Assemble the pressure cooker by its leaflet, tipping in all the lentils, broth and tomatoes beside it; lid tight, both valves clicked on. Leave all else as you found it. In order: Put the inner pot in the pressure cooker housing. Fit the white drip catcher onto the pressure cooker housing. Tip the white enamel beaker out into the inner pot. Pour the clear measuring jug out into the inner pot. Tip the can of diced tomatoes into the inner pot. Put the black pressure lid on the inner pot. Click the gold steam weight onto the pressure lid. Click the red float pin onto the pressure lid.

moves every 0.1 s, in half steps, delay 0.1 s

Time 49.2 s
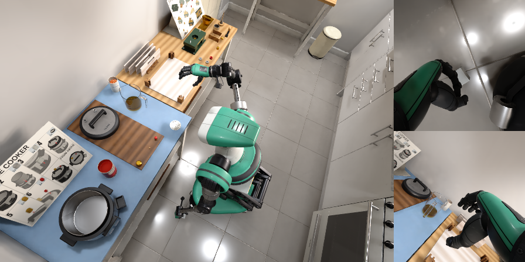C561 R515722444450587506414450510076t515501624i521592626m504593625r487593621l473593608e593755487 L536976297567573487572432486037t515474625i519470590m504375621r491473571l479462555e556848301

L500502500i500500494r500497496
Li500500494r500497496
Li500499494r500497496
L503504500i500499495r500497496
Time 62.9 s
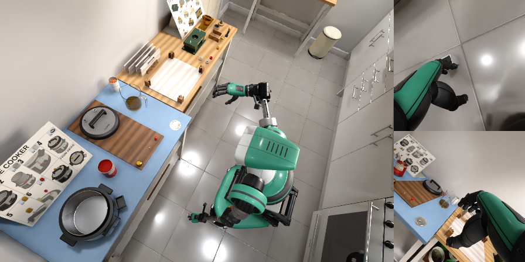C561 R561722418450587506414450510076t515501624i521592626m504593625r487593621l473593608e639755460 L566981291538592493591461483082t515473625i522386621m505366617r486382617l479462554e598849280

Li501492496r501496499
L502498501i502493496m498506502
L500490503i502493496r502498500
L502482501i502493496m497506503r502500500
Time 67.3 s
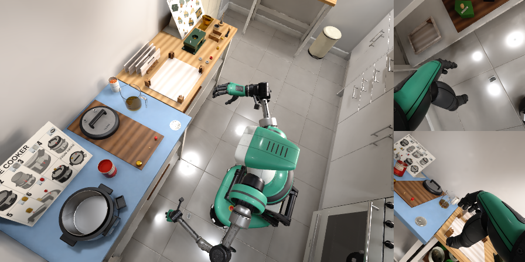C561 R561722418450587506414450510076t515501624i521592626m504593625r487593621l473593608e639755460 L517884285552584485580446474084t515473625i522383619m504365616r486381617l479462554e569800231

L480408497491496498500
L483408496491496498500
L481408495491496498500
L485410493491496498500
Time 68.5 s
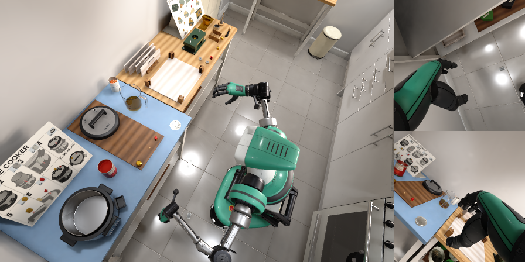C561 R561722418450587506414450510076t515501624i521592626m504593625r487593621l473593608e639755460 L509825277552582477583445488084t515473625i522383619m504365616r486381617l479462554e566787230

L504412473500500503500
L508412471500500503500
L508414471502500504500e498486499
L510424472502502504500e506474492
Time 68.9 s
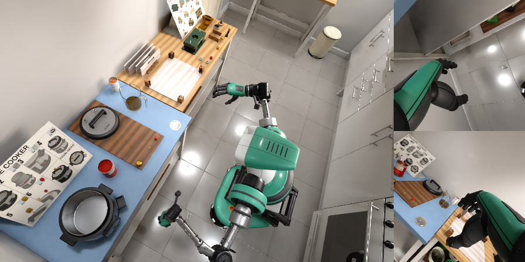C561 R561722418450587506414450510076t515501624i521592626m504593625r487593621l473593608e639755460 L511806271549585478585448488084t515473625i522383619m504365616r486381617l479462554e567787229

L510438475502502504500e510466490
L507446478503502502500e513464487
L509450479503502502500e514466488
L510454477503502502500
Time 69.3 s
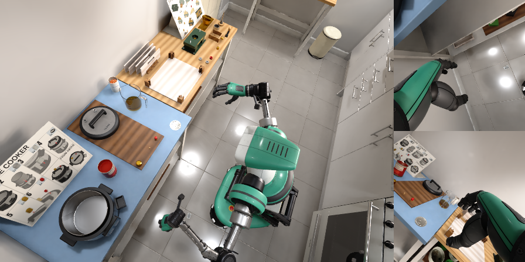C561 R561722418450587506414450510076t515501624i521592626m504593625r487593621l473593608e639754460 L513795266546586479586450485084t515473625i522383619m504365616r486381617l479462554e570780227

L509456479505502504500e511486493
L508468483503502502500
Re500500497 L503482490e512480494
L501492496
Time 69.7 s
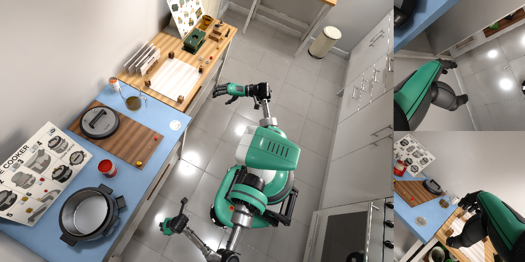C561 R561722418450587506414450510076t515501624i521592626m504593625r487593621l473593608e639754460 L514789262545587481586452484084t515473625i522383619m504365616r486381617l479462554e572777226

hold
hold
Li501496498m500495498r501503501
Li502493496m500489493r501514505
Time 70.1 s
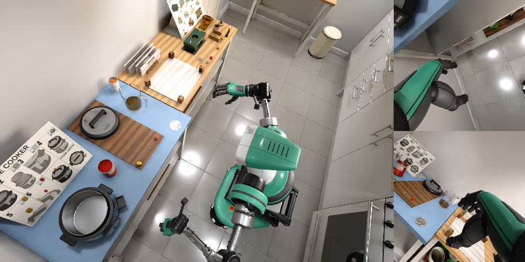C561 R561722418450587506414450510076t515501624i521592626m504593625r487593621l473593608e639754460 L514789262545587481586452484087t515473625i523381618m504362615r486383618l479462554e572776226

Li502493495m500489492r501519506
Li501493495m500491492r499519505
Li501493495r496520503
Lr497520501
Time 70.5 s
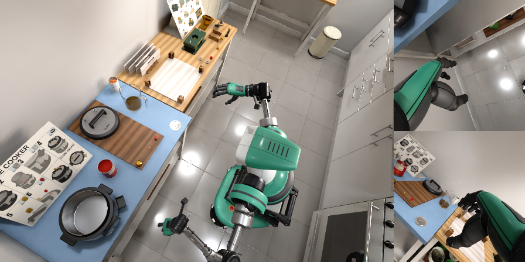C561 R561722418450587506414450510076t515501624i521592626m504593625r487593621l473593608e639754460 L514789262545587480586452484096t515473625i524374614m504351606r484410625l479462554e572776226

Li501493495r500519500
Li501493494r502519498
Li500493494r503518497
Li500494494r502518495
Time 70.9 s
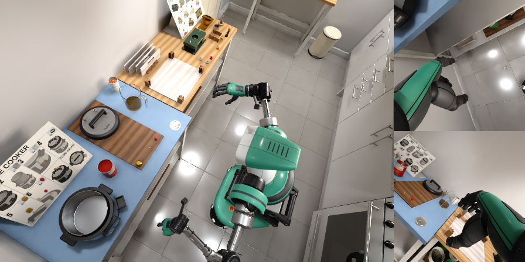C561 R561722418450587506414450510076t515501624i521592626m504593625r487593621l473593608e639754460 L514789262545587480586452484096t515473625i525369610m504351606r486432623l479462554e572776226

Li500494494r502517494
Lr502516492
Li499505504m500508507r502515491
Li499510508m500514511r502515490
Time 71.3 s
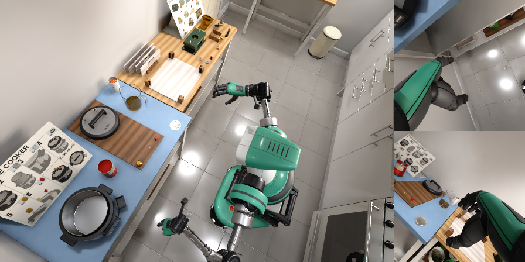C561 R561722418450587506414450510076t515501624i521592626m504593625r487593621l473593608e639754460 L514789262545587480586452484095t515473625i524370611m504355610r489455612l479462554e572776226

Lm500513510r502513489
Lm500509505r502512488
Lr502511487
Lr502510487
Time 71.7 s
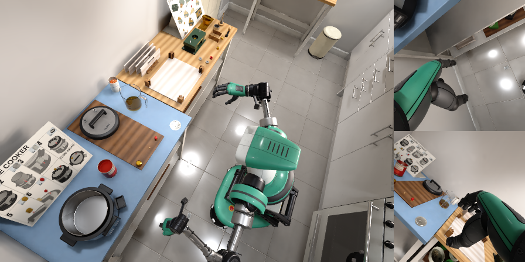C561 R561722418450587506414450510076t515501624i521592626m504593625r487593621l473593608e639754460 L514789262545587481586452484087t515473625i524376615m504367617r491471596l479462554e572776226

Lr501508487
Lr500504490
Lr500501492
Lr500500494
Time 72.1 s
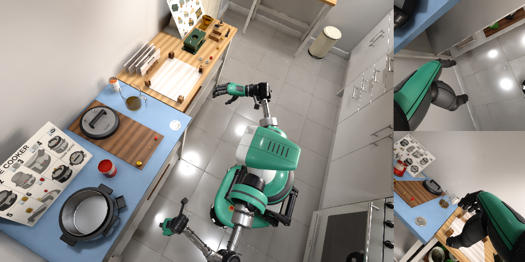C561 R561722418450587506414450510076t515501624i521592626m504593625r487593621l473593608e639754460 L514789262545587480586452484086t515473625i524376615m504367617r492477583l479462554e572776226

Lr500499494
Lr500499494
Lr500498495
L501500498502500501500r500498495
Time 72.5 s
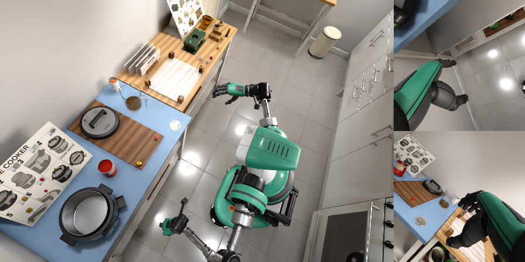C561 R561722418450587506414450510076t515501624i521592626m504593625r487593621l473593608e639754460 L514789262545587481586452484086t515473625i524376615m504367617r492475576l479462554e572776226

L506512489504498501500r500498495
L512528479506498502500r500498495
L519548469510496503500r499497495
Re500502500 L523564465515494504500r499497496e576524479
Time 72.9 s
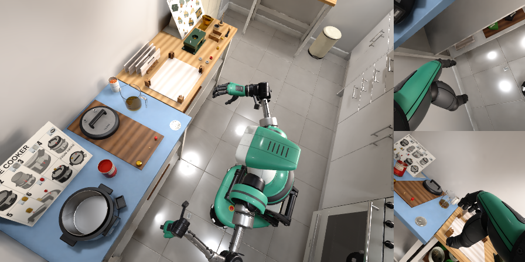C561 R561722418450587506414450510076t515501624i521592626m504593625r487593621l473593608e639754460 L516795259544589485587454483087t515473625i524376615m504367617r492472569l479462554e579780223

L526580462515496504500r499497496
L528590461513496506500r500497496
L529594467513496506500r500497496
L531598474510496503500r500497496e577526500
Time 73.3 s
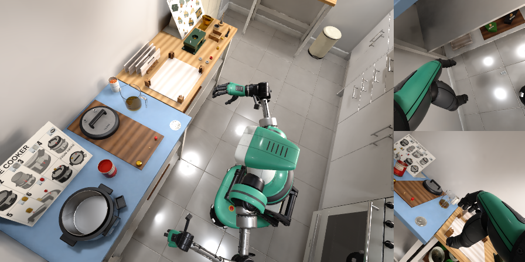C561 R561722418450587506414450510076t515501624i521592626m504593625r487593621l473593608e639754460 L522814251542591496589459481087t515473625i524376615m504367617r491468564l479462554e598786220

L529600482508496503500r499496496e569520504
L528602487508496503500r499496497e562514506
L528600494r499496497
L528602497503498502500r500498498
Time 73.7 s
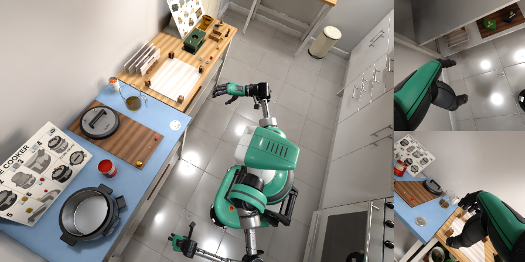C561 R561722418450587506414450510076t515501624i521592626m504593625r487593621l473593608e640754460 L529839249540592502590461481087t515473625i524376615m504367617r490463559l479462554e611789221

L529604502503498502500
L528602507
L527602511e521510506
L527602514500498500500e510506503
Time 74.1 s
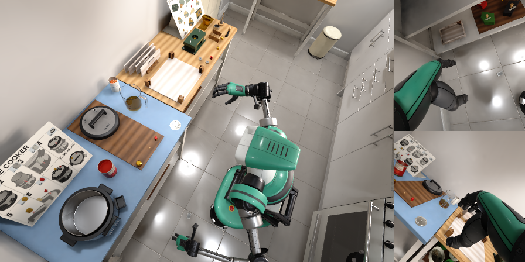C561 R561722418450587506414450510076t515501624i521592626m504593625r487593621l473593608e639754460 L535862251540592504590462481087t515473625i524376615m504367617r490463559l479462554e617792223

L526600518e502506501
L524598522
L525600523499500502500
L526598526497498500500
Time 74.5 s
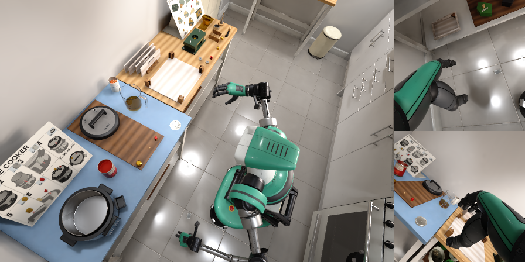C561 R561722418450587506414450510076t515501624i521592626m504593625r487593621l473593608e639754460 L539881255540592504590461482087t515473625i524376615m504367617r490463559l479462554e616795223

L526598528496498502500
L525598530496500502500
L525596533497500500500
L525594536496498499500
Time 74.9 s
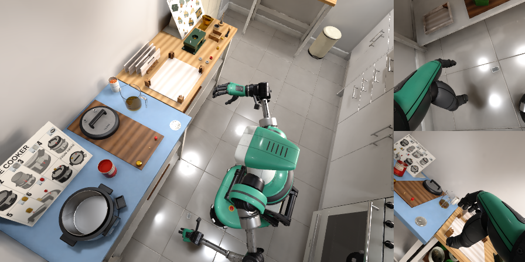C561 R561722418450587506414450510076t515501624i521592626m504593625r487593621l473593608e639754460 L546905262541591502590460484087t515473625i524376615m504367617r490463559l479462554e612803225

L527594537
L527594537497498500500
L528594538494498501500
L526594541494498501500
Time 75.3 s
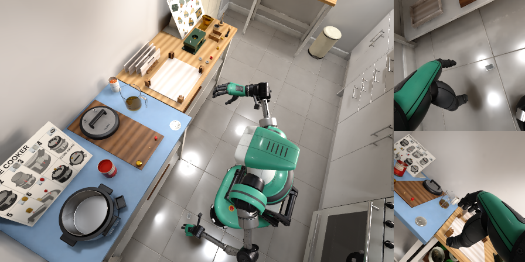C561 R561722418450587506414450510076t515501624i521592626m504593625r487593621l473593608e639754460 L552926271541591500590459486087t515473625i524376615m504367617r490463559l479462554e611817232

L528592542
L528588542497498500500
L524578540497498500500
L521566535497498500500
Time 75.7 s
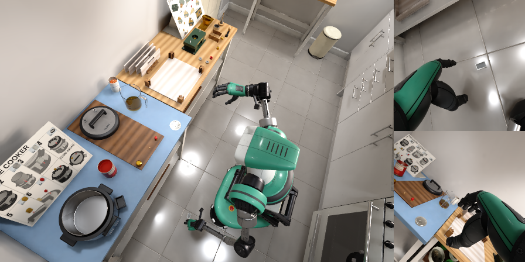C561 R561722418450587506414450510076t515501624i521592626m504593625r487593621l473593608e639754460 L557942279542591498590458488087t515473625i524376615m504367617r490463559l479462554e612831244

L519558531497498500500
L520556529497498500500
L519556531497498500500
L519556531497496500500
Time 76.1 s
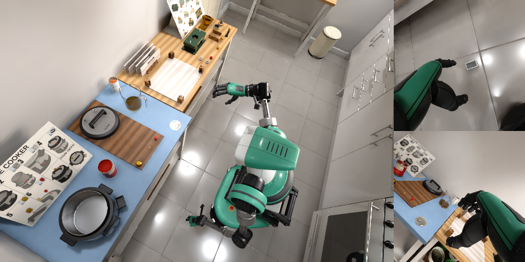C561 R561722418450587506414450510076t515501624i521592626m504593625r487593621l473593608e639754460 L561955285543590497590457490087t515473625i524376615m504367617r490463559l479462554e612839255

L519554531
L519552528499498502500
L516542525499498502500
L512532520
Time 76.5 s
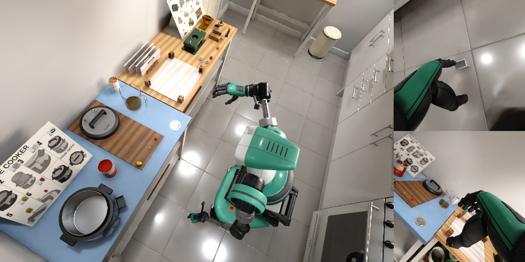C561 R561722418450587506414450510076t515501624i521592626m504593625r487593621l473593608e639754460 L565967292542591498590458492087t515473625i524376615m504367617r490463559l479462554e610844266

L505516509
L502504504
hold
hold
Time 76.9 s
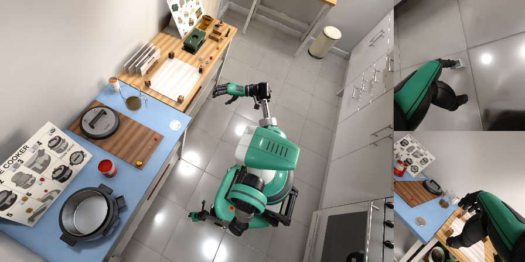C561 R561722418450587506414450510076t515501624i521592626m504593625r487593621l473593608e639754460 L565969293542591497590458492087t515473625i524376615m504367617r490463559l479462554e610845268

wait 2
L498502499498498499500
L498508499
L498510499500498500500
L498510499500498500500
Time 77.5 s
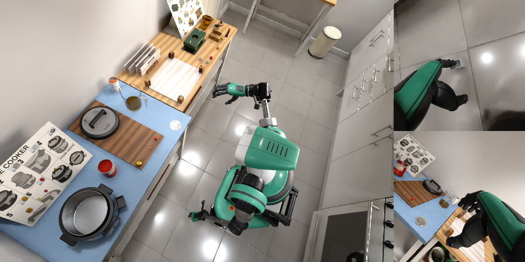C561 R561722418450587506414450510076t515501624i521592626m504593625r487593621l473593608e639754460 L565970293542591497590457494087t515473625i524376615m504367617r490463559l479462554e609846270

L497510500
L497510500499498502500
L500512500
L498510499500498500500
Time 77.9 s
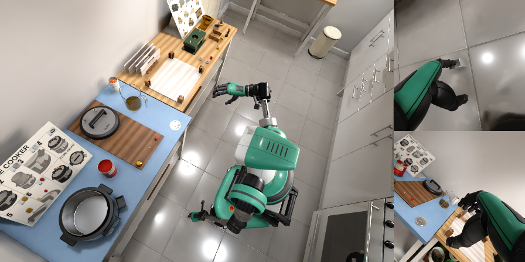C561 R561722418450587506414450510076t515501624i521592626m504593625r487593621l473593608e639754460 L565973293542591497591458495087t515473625i524376615m504367617r490463559l479462554e607847272

L498510499
L500510500
L499510502
L500510500
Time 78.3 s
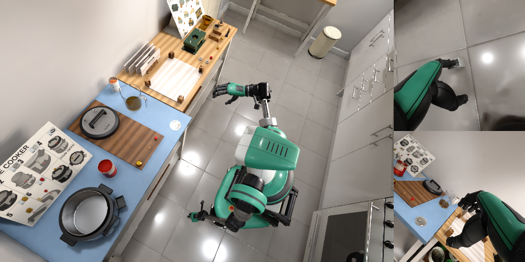C561 R561722418450587506414450510076t515501624i521592626m504593625r487593621l473593608e639754460 L564975293542591498590458496087t515473625i524376615m504367617r490463559l479462554e604848274

L500512500
L500512500
L500510500
L500510500
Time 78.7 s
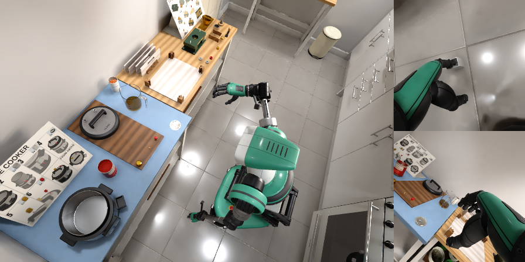C561 R561722418450587506414450510076t515501624i521592626m504593625r487593621l473593608e639754460 L564978293542591498590458495087t515473625i524376615m504367617r490463559l479462554e602848277

L500512500
L500512500
L500510500
L500510500
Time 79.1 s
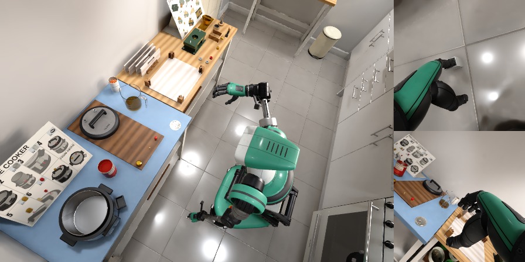C561 R561722418450587506414450510076t515501624i521592626m504593625r487593621l473593608e639754460 L564980293542591498590458496087t515473625i524376615m504367617r490463559l479462554e598849280

L500510500
hold
hold
L500500500500498500500
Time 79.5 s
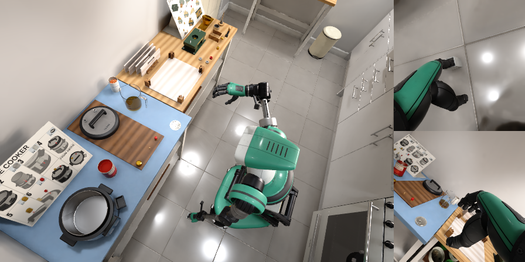C561 R561722418450587506414450510076t515501624i521592626m504593625r487593621l473593608e639754460 L564981293542591498590458496087t515473625i524376615m504367617r490463559l479462554e595849282

hold
hold
Li499505503m500494497
Li498509505
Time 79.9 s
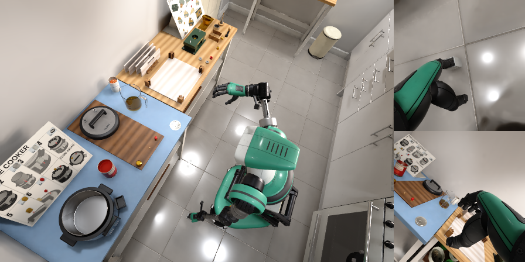C561 R561722418450587506414450510076t515501624i521592626m504593625r487593621l473593608e639754460 L564982293542591498590458496087t515473625i523377616m505366617r490463559l479462554e595849282

Lm500494496
Li498507504m498492495
Lm497491493
Lm496490492
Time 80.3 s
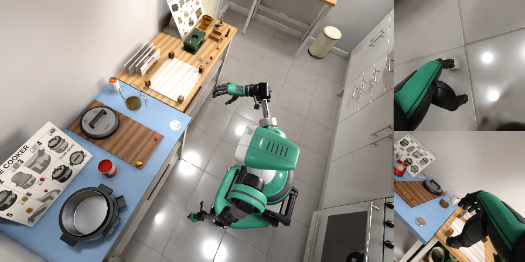C561 R561722418450587506414450510076t515501624i521592626m504593625r487593621l473593608e639754460 L564982293542591498591458496087t515473625i520381618m505361615r490463559l479462554e595849282

Lm494490492
Lm493490491
Lm493492492
Lm493495494
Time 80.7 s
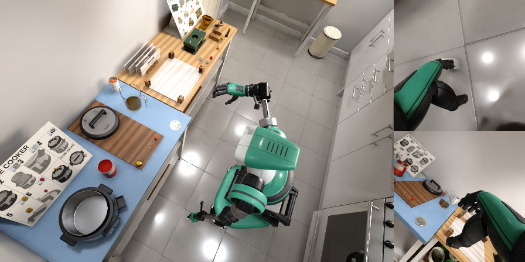C561 R561722418450587506414450510076t515501624i521592626m504593625r487593621l473593608e639754460 L564981293542591498591458496088t515473625i518381618m504360614r490463559l479462554e595849282

Li502505503
Lm495493494
Lm497491493
L500498500m499490492
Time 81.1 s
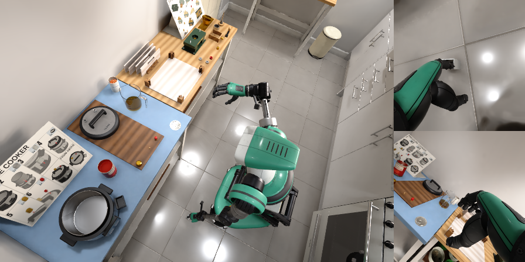C561 R561722418450587506414450510076t515501624i521592626m504593625r487593621l473593608e639754460 L564982293542591498591458496087t515473625i518381618m503360614r490463559l479462554e595849282

L500492500m500491492
L500484500m500492493
L500480500i502505503m499493494
L498480499m498495495
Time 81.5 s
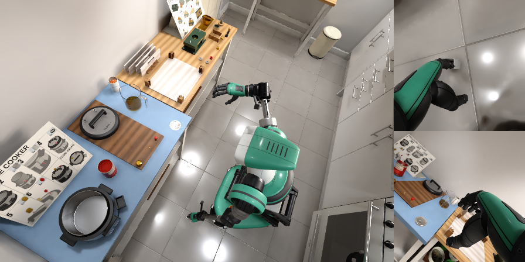C561 R561722418450587506414450510076t515501624i521592626m504593625r487593621l473593608e639754460 L564978293542591498590458496089t515473625i519380618m506358613r490463559l479462554e600849278

L498480499
L500482500
L502488501
hold
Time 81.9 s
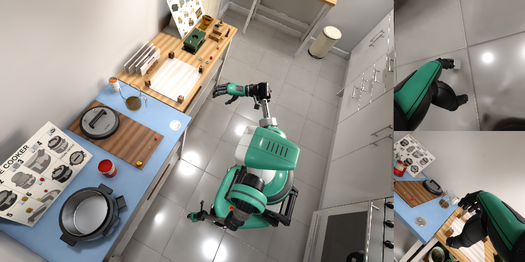C561 R561722418450587506414450510076t515501624i521592626m504593625r487593621l473593608e639754460 L564975293542591498590458496088t515473625i519381618m506360613r490463559l479462554e604848275

hold
Lm497494495
hold
hold
hold
hold
Li502505503
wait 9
Lm496495496
L498498499
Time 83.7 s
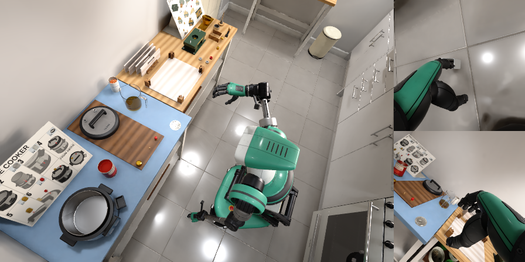C561 R561722418450587506414450510076t515501624i521592626m504593625r487593621l473593608e639754460 L564975293542591498590458496088t515473625i519380618m506359613r490463559l479462554e604848275

L497486495
L493472492m497495495
L488458486
L484444482
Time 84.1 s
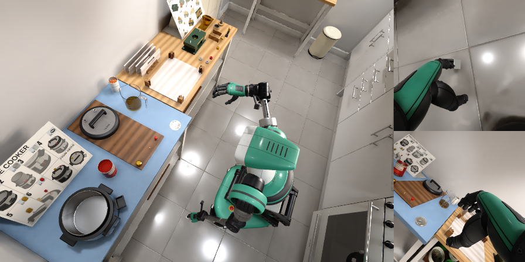C561 R561722418450587506414450510076t515501624i521592626m504593625r487593621l473593608e639754460 L563971292542591498591458496088t515473625i519381618m505360614r490463559l479462554e608846270

L482432478500502500500
L479422475
L474418474
L471416472
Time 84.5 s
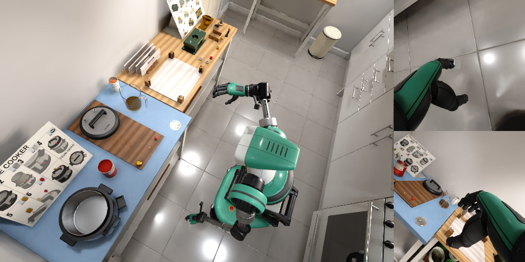C561 R561722418450587506414450510076t515501624i521592626m504593625r487593621l473593608e639754460 L558954286542591497591458496088t515473625i519381618m505360614r490463559l479462554e613840257

L471414472500502500500
L468414472500504500500e493458441
L466414473501504498500
L466412473501504498500
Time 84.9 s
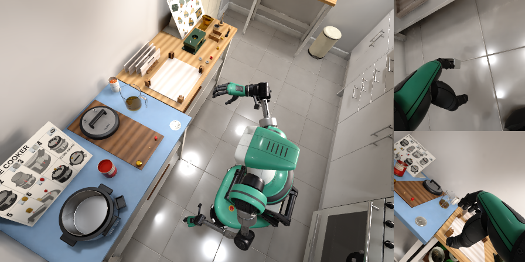C561 R561722418450587506414450510076t515501624i521592626m504593625r487593621l473593608e639754460 L551935280542591496591458494088t515473625i519381618m505360614r490463559l479462554e613831245

L466412473
L464412471498504499500
L464412471
L464412471501504498500
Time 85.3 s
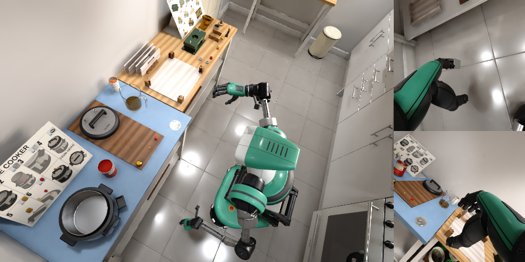C561 R561722418450587506414450510076t515501624i521592626m504593625r487593621l473593608e639754460 L545919275542591495590458492088t515473625i519381618m505360614r490463559l479462554e610822236

L466412473500506500500
L467410471499506502500
L467410471499504502500
L467410474499504502500
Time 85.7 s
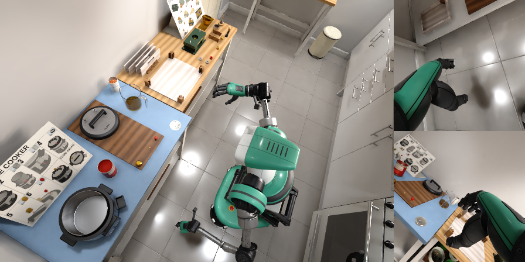C561 R561722418450587506414450510076t515501624i521592626m504593625r487593621l473593608e639754460 L537897268540591493591459488088t515473625i519381618m505360614r490463559l479462554e609813229

L469410475498506503500
L470410473498506503500
L470410473498506503500
L470410473496506505500
